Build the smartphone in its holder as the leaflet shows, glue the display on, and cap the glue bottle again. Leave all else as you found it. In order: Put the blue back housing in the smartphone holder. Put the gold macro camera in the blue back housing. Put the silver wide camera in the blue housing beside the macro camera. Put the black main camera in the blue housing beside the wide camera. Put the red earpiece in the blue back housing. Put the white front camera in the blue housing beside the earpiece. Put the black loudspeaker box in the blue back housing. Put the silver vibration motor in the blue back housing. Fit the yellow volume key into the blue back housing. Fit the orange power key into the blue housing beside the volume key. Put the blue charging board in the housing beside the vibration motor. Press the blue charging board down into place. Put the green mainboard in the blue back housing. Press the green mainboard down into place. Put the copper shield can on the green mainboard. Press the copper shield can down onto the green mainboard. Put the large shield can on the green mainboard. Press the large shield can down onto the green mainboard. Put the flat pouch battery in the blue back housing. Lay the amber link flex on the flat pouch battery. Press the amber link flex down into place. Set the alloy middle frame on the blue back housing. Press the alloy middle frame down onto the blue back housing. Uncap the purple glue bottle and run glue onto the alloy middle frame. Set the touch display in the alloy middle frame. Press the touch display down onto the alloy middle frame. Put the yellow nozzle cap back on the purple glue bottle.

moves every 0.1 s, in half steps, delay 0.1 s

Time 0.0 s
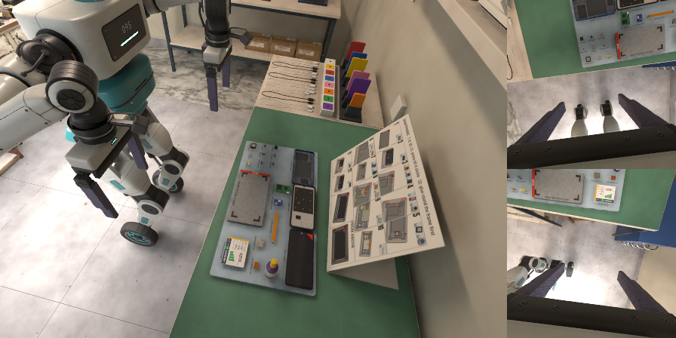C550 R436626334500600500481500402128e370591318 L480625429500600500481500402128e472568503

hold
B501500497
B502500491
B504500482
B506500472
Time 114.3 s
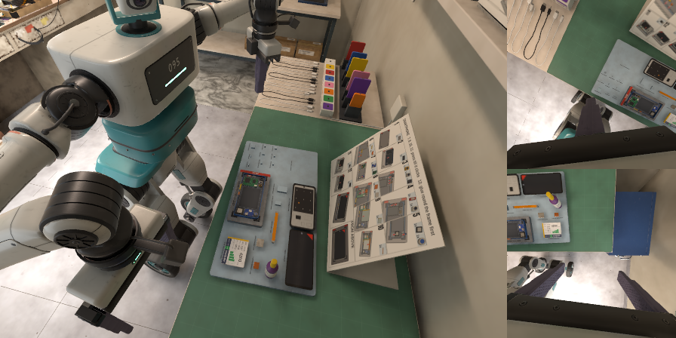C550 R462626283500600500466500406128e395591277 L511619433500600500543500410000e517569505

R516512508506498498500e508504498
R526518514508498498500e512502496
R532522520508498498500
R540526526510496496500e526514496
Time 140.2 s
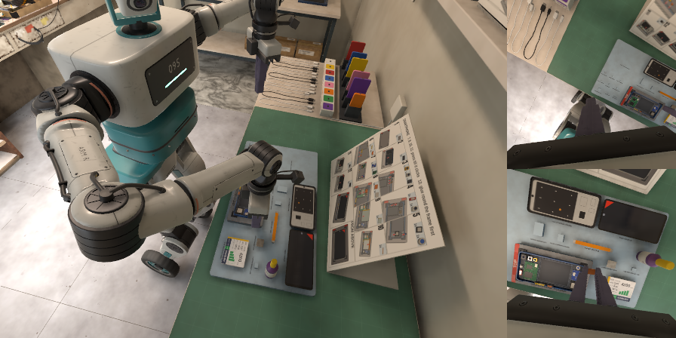C550 R512666345500600499492499400017e463580295 L511619433500600500543500410000e517569505

R497496608502508500500
R497496604502506500500
R497498596500506500500
R497504576500506500500
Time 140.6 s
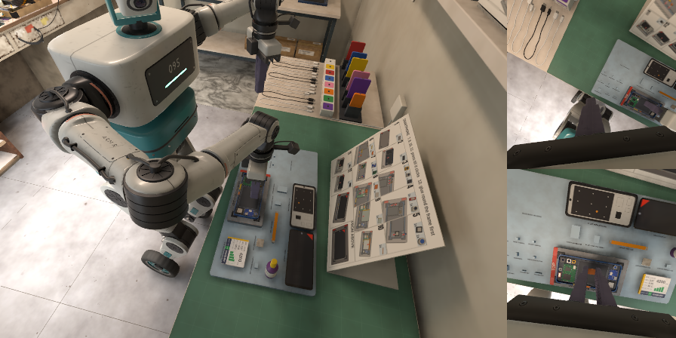C550 R511665368500600499486499401017e474580308 L511619433500600500543500410000e517569505

R500510552
R500514528502502498500
R500516510
hold
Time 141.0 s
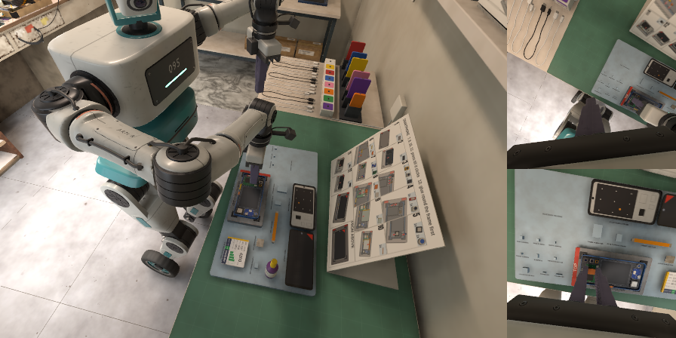C550 R511667378500600499484499401017e478582313 L511619433500600500543500410000e517569505

R500504500
hold
hold
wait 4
R502504498
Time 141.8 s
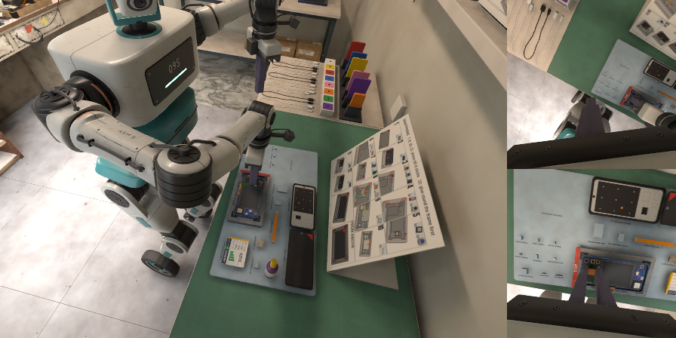C550 R511668378500600500484500401017e478583313 L511619433500600500543500410000e517569505

hold
R500504500500500500503
hold
R498502500
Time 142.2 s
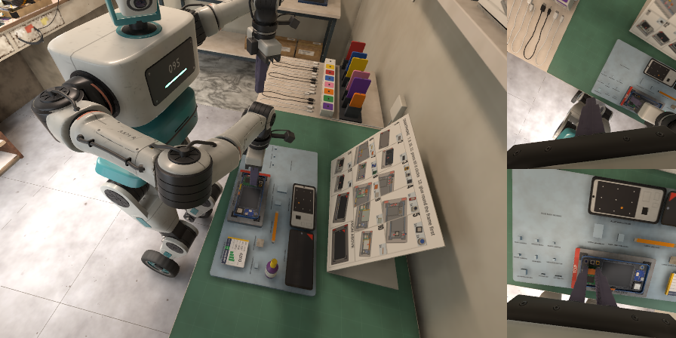C550 R511669378500600500484500401017e478583313 L511619433500600500543500410000e517569505

hold
hold
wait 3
R502496500
R502492500
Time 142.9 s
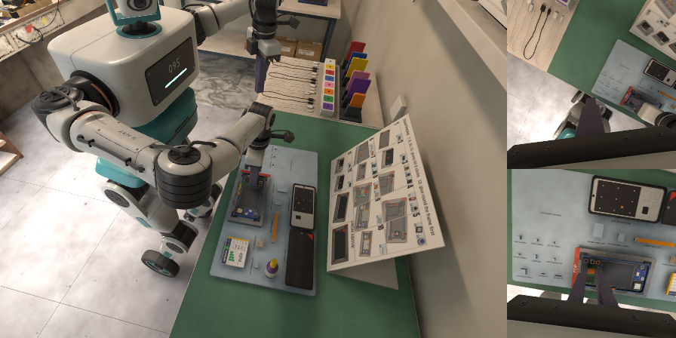C550 R511669378500600500484500401020e478583313 L511619433500600500543500410000e517569505

R500492500
hold
R500498500
R500498500500500500480
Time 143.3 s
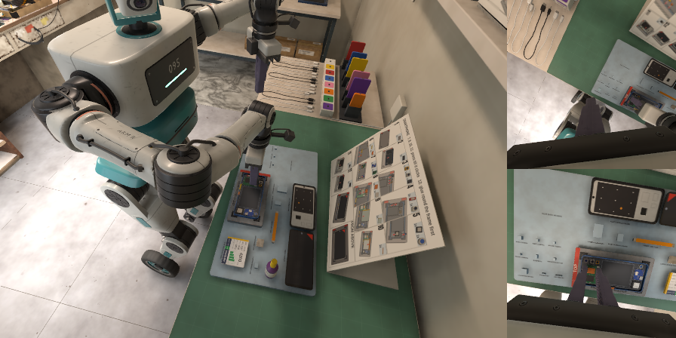C550 R511668378500600500484500401020e478582313 L511619433500600500543500410000e517569505

hold
hold
hold
hold
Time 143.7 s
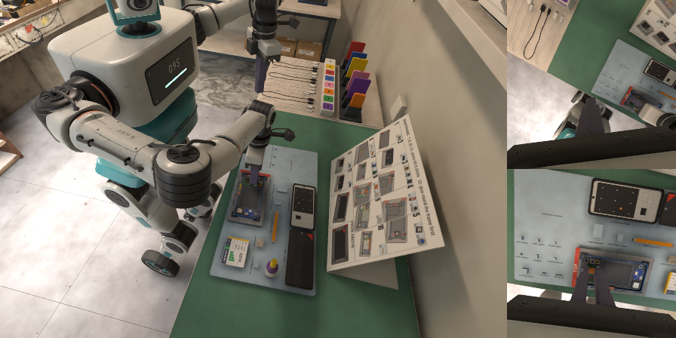C550 R511667378501600500484500401000e478582313 L511619433500600500543500410000e517569505

hold
hold
R500504500
R500506500
R500508500
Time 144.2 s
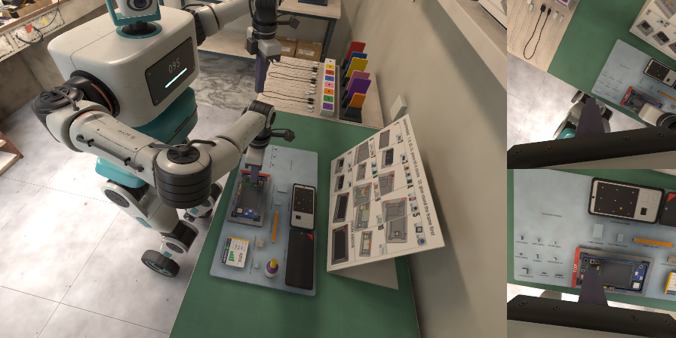C550 R511668378500600500484500401000e478582313 L511619433500600500543500410000e517569505

R500506500
R500506500
R500508500
hold
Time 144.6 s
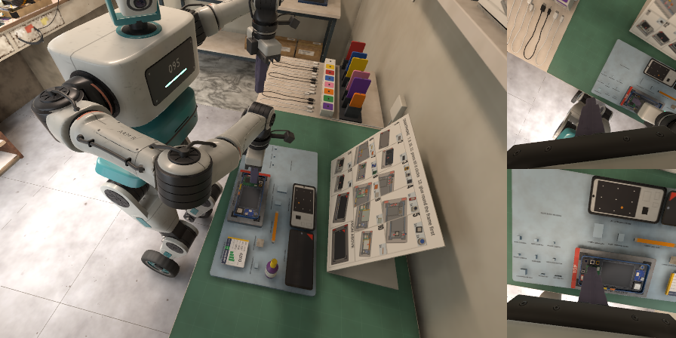C550 R511669378501600500484500401000e478583313 L511619433500600500543500410000e517569505

R500506500
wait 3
R500498500
R500490496
R502478480
R504472458500500500534
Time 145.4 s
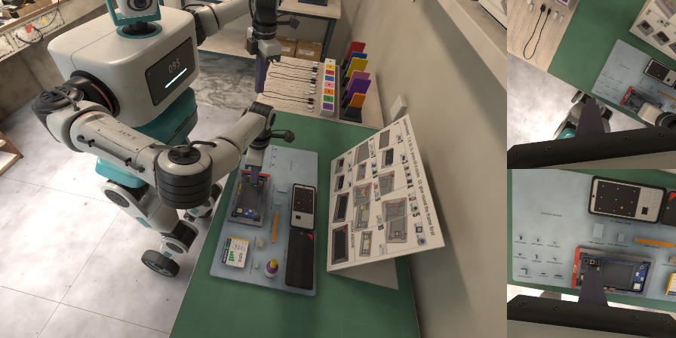C550 R511668377500600499484500401000e477582312 L511619433500600500543500410000e517569505

R507482422e462480450
R509496390
R511502376 L500500500500498500500
R511502376
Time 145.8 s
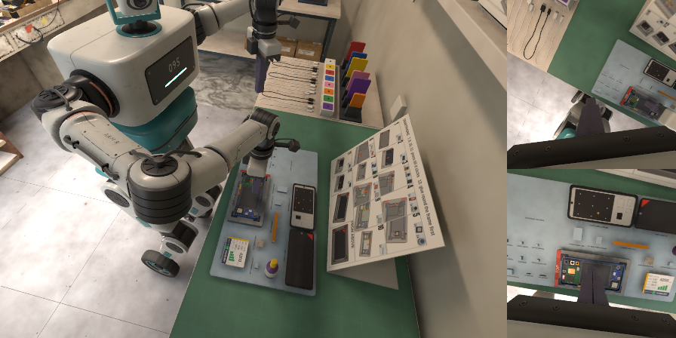C550 R513665358501600500484500401021e466580298 L511619433500600500543500410000e517569505

R511500380
R509502386
R507508406
R504512430
